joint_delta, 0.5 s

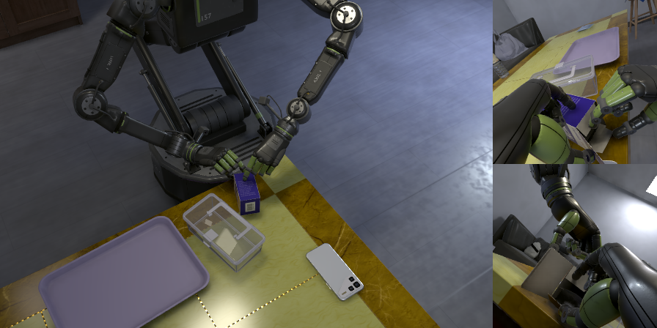R joints 18 48 -79 94 -102 -52 142, 423 -135 488, 77 36 -52, 45 26 85, 24, tips 15 20 124, 15 74 125, 7 43 74, -10 40 66, -21 39 59. L joints 78 14 -120 81 -1 3 101, 458 -111 522, -10 -39 -91, -49 82 -30, 42, tips 15 -8 124, 16 -87 126, 6 -44 74, -10 -40 66, -22 -39 59. Torso joints 144. Camera 1262 -627 1657, -56 34 -76, 53 85 0

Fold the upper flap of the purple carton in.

R558489450390314424588499t500500500i500500500m500500500r500500500l500500500 L497502499515509467509492t501496500i500505500m500500495r500500495l501500496
